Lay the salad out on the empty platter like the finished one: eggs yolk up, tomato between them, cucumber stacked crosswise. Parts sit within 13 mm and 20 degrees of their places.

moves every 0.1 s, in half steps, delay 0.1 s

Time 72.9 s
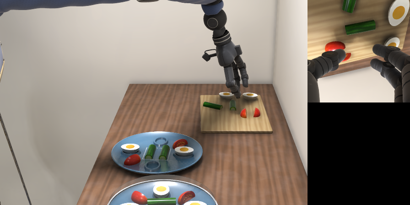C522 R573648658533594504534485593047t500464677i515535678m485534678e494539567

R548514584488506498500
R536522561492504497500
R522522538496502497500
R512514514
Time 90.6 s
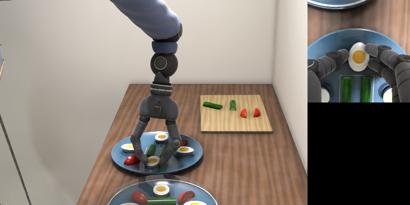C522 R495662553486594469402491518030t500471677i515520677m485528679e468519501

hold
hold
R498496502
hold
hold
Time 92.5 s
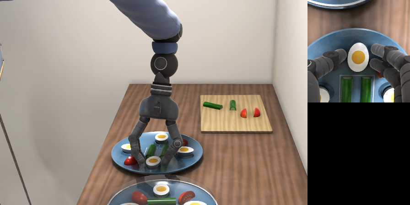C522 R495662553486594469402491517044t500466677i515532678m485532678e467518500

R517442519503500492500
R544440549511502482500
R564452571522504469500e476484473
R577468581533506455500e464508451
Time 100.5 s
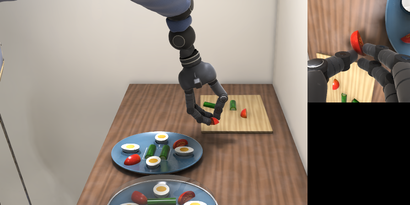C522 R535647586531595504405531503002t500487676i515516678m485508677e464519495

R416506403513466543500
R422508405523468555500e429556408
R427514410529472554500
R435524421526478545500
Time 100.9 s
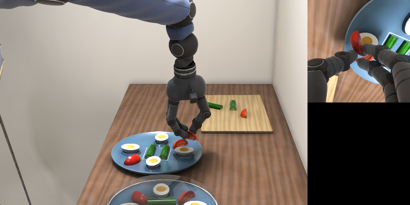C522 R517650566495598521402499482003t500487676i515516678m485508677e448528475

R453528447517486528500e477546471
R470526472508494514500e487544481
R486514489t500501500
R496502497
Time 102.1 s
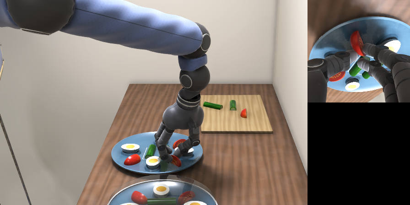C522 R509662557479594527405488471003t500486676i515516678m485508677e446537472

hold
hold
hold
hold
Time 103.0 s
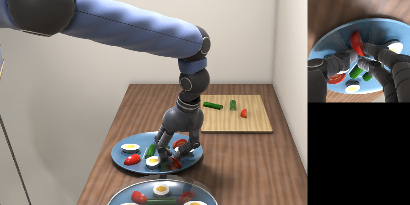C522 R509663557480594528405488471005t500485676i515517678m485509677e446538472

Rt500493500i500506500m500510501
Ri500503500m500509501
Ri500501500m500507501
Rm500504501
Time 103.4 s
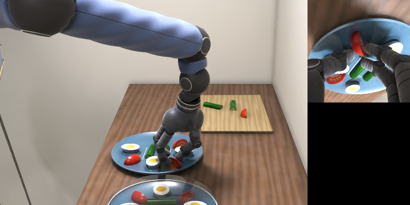C522 R509663557480594528405488471018t500479676i515522678m485518678e446538472

Rm500502500
R498484502
R498464502m500501500
R509446520493514495500
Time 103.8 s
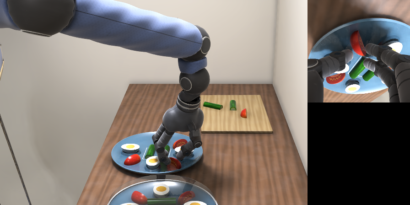C522 R509661557480594528405488471020t500478676i515521678m485520678e445537472

R528438548482538487500
R542446569476554477500e524474525
R544468571475562469500e533478532
R542480569480566466500e540486540
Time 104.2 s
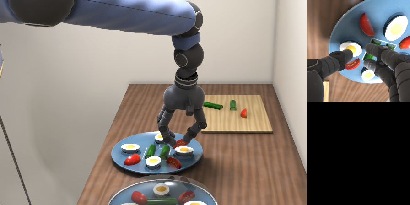C522 R517650567499598518400499503020t500478676i515521678m485521678e449531476

R537488564488566467500e542496540
R536492561496568469500e548496551
R540494562506574477500e551500556
R545494567517580487500e550506558
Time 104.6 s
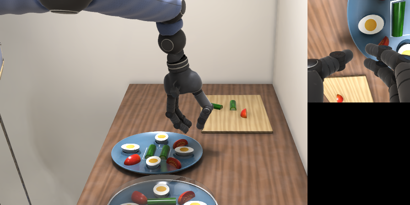C522 R527648581527596504417522551020t500478676i515521678m485521678e460530488

R547496567526584492500e547514555
R549496566531586497500e540516550
R549496566533586500500
R547498567535586500500
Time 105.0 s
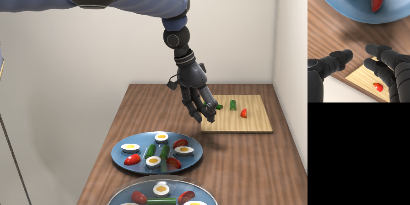C522 R538647596532595503467509594020t500478676i515521678m485521678e470532501

R547496567535586500500
R548496570534588502500e535526553
R550498570535584508500e532526550
R552498570540582515500e527538543
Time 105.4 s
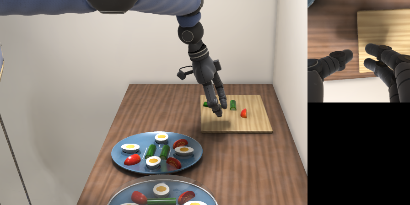C522 R549647611532594506532483593020t500478676i515521678m485521678e478537513

R553500568542578524500e523546541
R555504569545574534500e523548543
R558508573542568540500
R563510577537562541500
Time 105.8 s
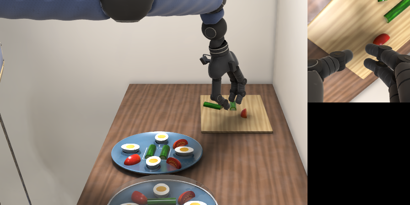C522 R562649626518596520582474551020t500478676i515521678m485521678e484547525

R554520571528552534500
R536526549515534519500
R518520526507516507500
R504506509
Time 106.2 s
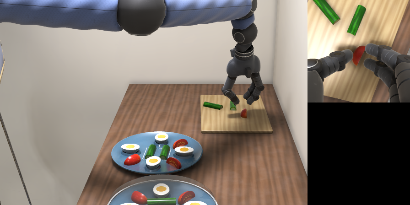C522 R572654640505594533598489517020t500478676i515521678m485521678e489556537

hold
hold
R498498502
R498504502t500496501i500504500m500504500
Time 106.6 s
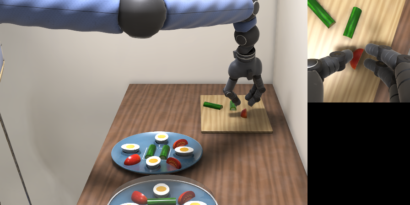C522 R572654640505594534598489516020t500478676i515521678m485521678e489556537

R496512499
R496520499i500503500
R496526499
R496526501e501514508
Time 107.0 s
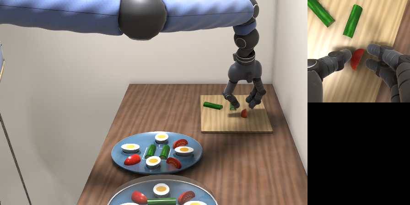C522 R572658640505594534598489516027t500474677i515524678m485524678e489559537

R498518502
R498508502
hold
Rt500499500
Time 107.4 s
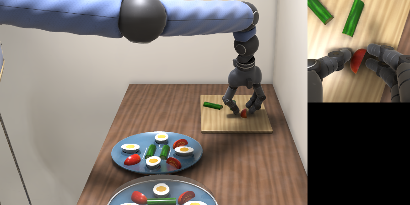C522 R572662640505594534598489516027t500475677i515524678m485525678e489560538

hold
hold
Rt500504500i500495500m500495500
hold
R498500500i500495500m500495500
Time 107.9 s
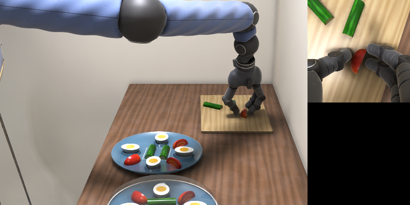C522 R572662640505594534598489516022t500477676i515521678m485522678e489560538

Rt500504500i500495500m500495500
Rt500504500i500495500m500495500
Rt500504500i500495500m500495500
Rt500504500i500494500m500495500
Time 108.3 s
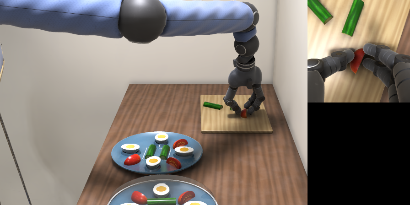C522 R572662640506594534598488516013t500481676i515516678m485518678e489560538

Rt500504501i500494500m500494500
Rt500504501i500494500m500494500
R494500501500500500500t500505500i500494499m500493499
Rt500502498i500499499m500497498
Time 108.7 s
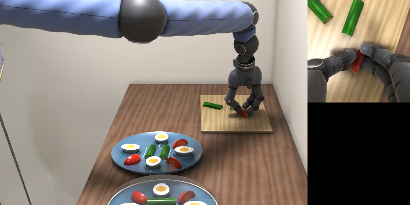C522 R572662640506594534598488516005t500485677i515509678m485516679e488559537

Rt500503498i500499499m500495498
R496488501
R496462501t500504499i500498500m500494499
R475444491495498495500
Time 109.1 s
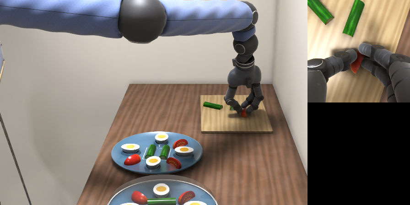C522 R572659640506594534598488516004t500485676i515508677m485515679e488558537

R436440472485492483500t500503499i500499500e484460444
R405452454474486473500m500495498e475466426
R390468446466484463500
R386488443464480465500
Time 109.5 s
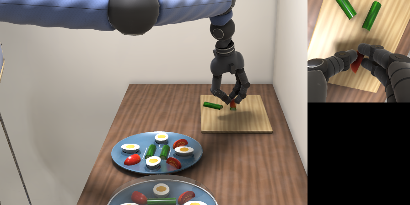C522 R554649630523596518592472528002t500486676i515507677m485515679e483550521

R386488443470474476500
R385496440476468487500t500503499e472478444
R383498438480466496500
R383500436483466503500t500504498i500499499m500495498
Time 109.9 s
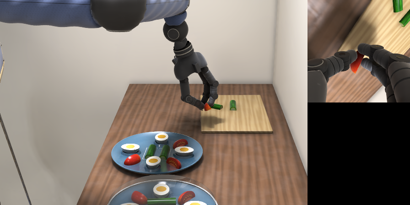C522 R530647617534594508578467553003t500486676i515507677m485515679e476545508

R383502436485464505500e459496436
R385504437493464517500t500504499e447486423
R388504435505464540500e430494406
R392508436516464556500e420508400
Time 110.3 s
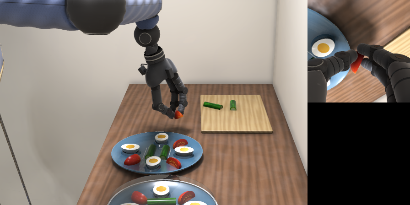C522 R505648602519598511565479573002t500486676i515506676m485515679e464543490

R398518437525468562500
R416524448525476551500
R441530465515486531500
R466526484505492515500
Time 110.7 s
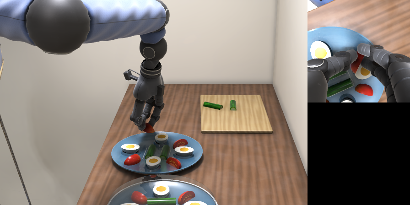C522 R486654591483595526556487582002t500486677i515506676m485515679e451549476

R487512496t500503499i500501501
R496502501502500502500t500502499
hold
hold
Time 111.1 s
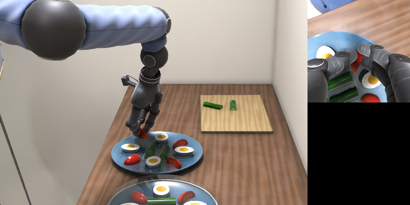C522 R484656590480594527555488583002t500486677i515507677m485515679e450550475

R496506501500494500500t500503499m500496499
R496518501498488500500
R498524502
R498526502500498500500
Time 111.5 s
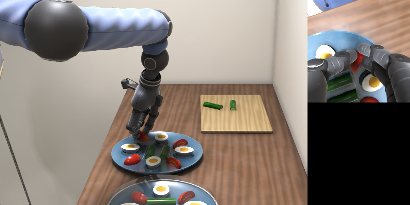C522 R484660590478594525551489586002t500486677i515507677m485515679e451551477

R498520502e500508500
R498512502e502504500
R498504502e498498500
Re500504498
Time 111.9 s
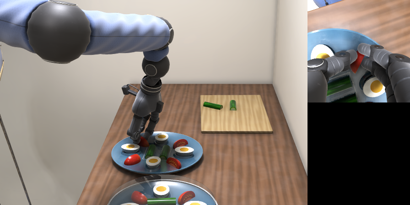C522 R484663590478594526550488586002t500486677i515507677m485515679e452552477

hold
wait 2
Rt500503499
Ri500499499m500495498
hold
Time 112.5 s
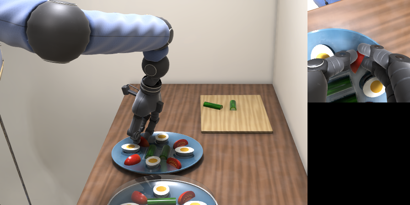C522 R484663590478594526550488586002t500486676i515506677m485515678e452552477

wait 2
R498498502500500500500
hold
R498498502
hold
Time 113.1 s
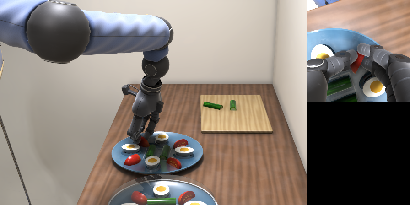C522 R484663590478594526550488586001t500486676i515506676m485515678e452552477

hold
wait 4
Rt500501499m500498499
R496502501t500499500m500501500
Rt500498500i500502500m500502500
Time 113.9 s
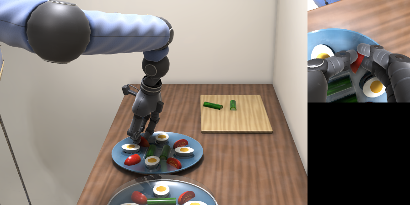C522 R484663590478594526550488586002t500486676i515506676m485515678e452552477

Rt500496500i500504500m500503500
Rt500495500i500505500m500504500
Rt500492500i500511501m500508500
Rt500492500i500511501m500509500
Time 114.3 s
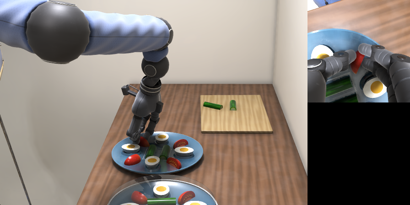C522 R484663590478594526550488586008t500482676i515510676m485517677e452552477

Rt500493501m500509501
Rt500494501i500505501m500503500
R498498502m500497501
R498478502t500495502m500496500
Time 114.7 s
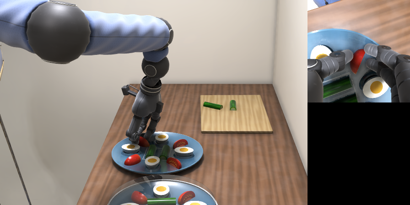C522 R484663590478594526550488586022t500477676i515520678m485526678e452552477

R499450504498500498500m500496500
R526436527491500482500t500501500
R559436555482498462500t500504499e550460550
R581454578477498445500e571462578
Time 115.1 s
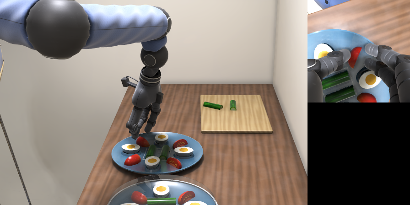C522 R488653594487597522549487586024t500474677i515520678m485521678e457546482

R590472586475498435500e583468603
R594482588482496444500t500501500e578464606
R600486589490494464500e568456606
R604492586496492479500e556474595
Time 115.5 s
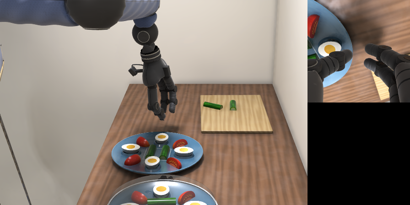C522 R510648611526596508541482589021t500477676i515520678m485521678e474537505

R606494586500492490500e546496583
R606498586501492494500e541506578
R606498588501490494500e540508584
R606500588495490495500e542506603
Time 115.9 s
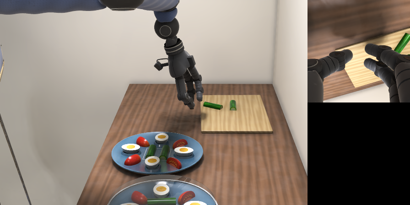C522 R534647630531595509534480592021t500477676i515520678m485521678e484536524

R606500588490492498500e544504626
R602506588484496497500e541506642
R595512582481498494500e535504655
R575520567483498493500
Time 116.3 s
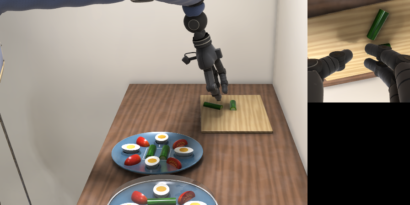C522 R557649649531595502529489595021t500477676i515520678m485521678e492536555

R553526546489498494500
R530524526
hold
R500500502
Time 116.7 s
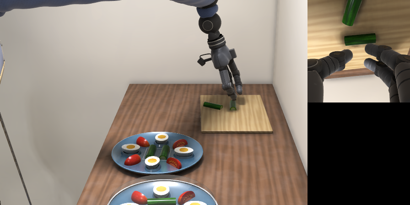C522 R567654657533594495529495596021t500477676i515520678m485521678e494539568

hold
hold
Rt500492500i500509500m500508500
Rt500483500i500518500m500517500
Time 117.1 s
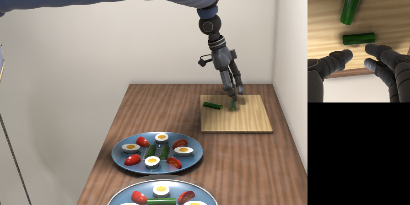C522 R567654657534594496528494596021t500477676i515520678m485521678e494539568

Rt500476500i500525500m500524500
Rt500479500i500522500m500522500
hold
hold
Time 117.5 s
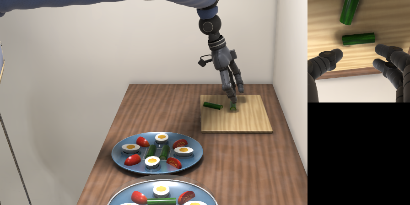C522 R567654657534594496528494596069t500453677i515545678m485545678e494539568

hold
hold
R498502502
R499510504500504498500
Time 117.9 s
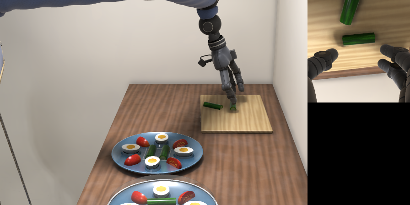C522 R567655657534594496528494596076t500450677i515549678m485549678e494539568

R499518504
R500526502
R500524500
R498516502
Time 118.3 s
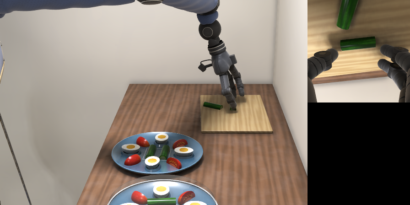C522 R567660657534594495530494595076t500450677i515549678m485549678e494543569

R498506502
hold
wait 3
Rt500508500i500492500m500492500
Rt500502500i500499500m500499500
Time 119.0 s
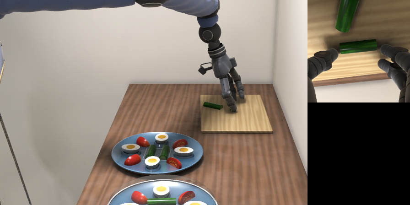C522 R568662658534594495530494595076t500450677i515549678m485549678e495544569

Rt500504500i500497500m500497500
Rt500505500i500495500m500495500
Rt500505500i500495500m500495500
Rt500505500i500495500m500495500
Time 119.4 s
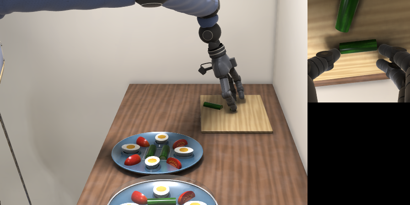C522 R568662658534594495530494595065t500456677i515544678m485544678e495544569

Rt500501500i500499500m500499500
Rt500503499i500497499m500498499
Rt500504499m500498499
Rt500505499i500496499m500497499
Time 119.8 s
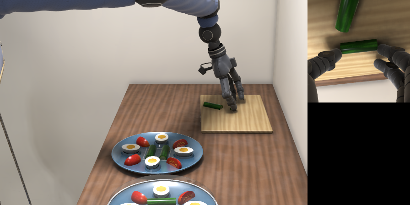C522 R568662658534594495530494595061t500458676i515543678m485540678e495544569

R496484501
R496460501i500495500e500480502
R481444480500492500500e494464464
R451440446502478502500e485462402
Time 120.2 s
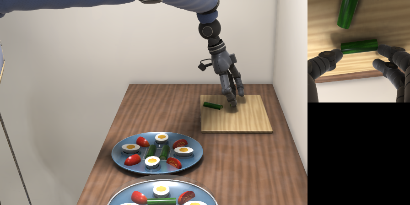C522 R566655656535594496528494596059t500459676i515543678m485538677e494539565

R429454420504466503500e474458363
R421468407504456501500e465462356
R413484405498448502500e458476360
R412492405488444500500e457480380
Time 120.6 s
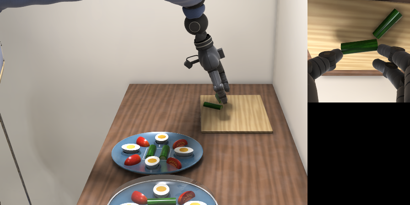C522 R550648637534594508496493600059t500459676i515543678m485538677e486530534

R410496404478440498500
R408496402474434499500
R408498400472434499500e452484408
R408498400474436499500e449484413
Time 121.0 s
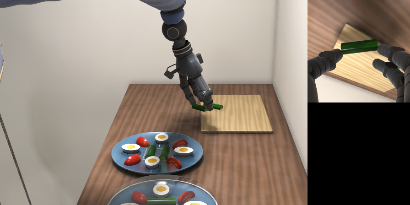C522 R530647615533594507450511586059t500459676i515543678m485538677e476525512

R414500405479438504500e440494404
R424504415492446511500e427514387
R433504423503454515500e416526381
R438508428511458518500e409532384
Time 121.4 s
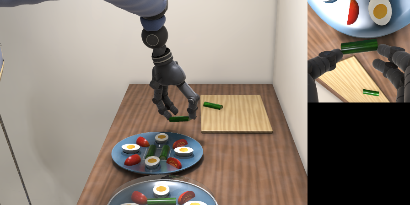C522 R513648596525596513419513558059t500459676i515543678m485538677e460526489

R443510433519464518500e402538391
R447512435523468516500
R451518444520474512500
R463528459511482506500
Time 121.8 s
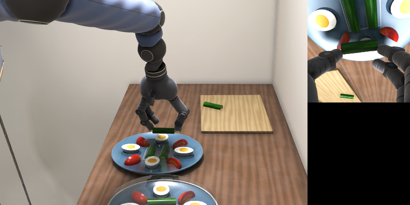C522 R502651582509595531407497537059t500459676i515543678m485538677e440534468

R476526475506490503500
hold
R496500499
hold
